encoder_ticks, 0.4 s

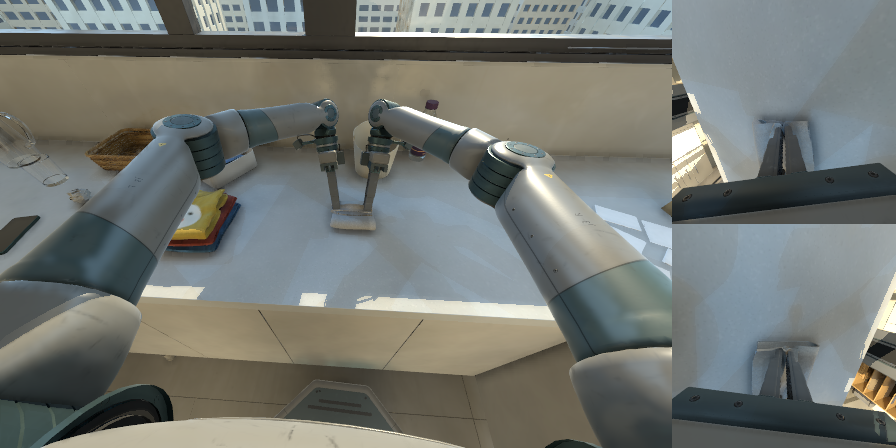R joints 86 8 -87 51 107 -104 -48, 661 -39 34, -43 8 -90, -90 -8 42, 9. L joints 90 15 -97 59 118 -93 -39, 657 60 33, -40 -19 -90, 90 8 -42, 6. Torso joints 665. Base. Head 6 48. Camera 136 8 518, 67 7 -74, 10 -99 0
3023,2141,1054,2633,3261,870,1499,9,3070,2218,941,2723,3390,989,1599,6,665,0,0,2048,2113,2589

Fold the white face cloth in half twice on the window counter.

3034,2175,1047,2716,3240,933,1528,36,3085,2242,937,2792,3348,1043,1630,36,666,0,0,2048,2113,2588
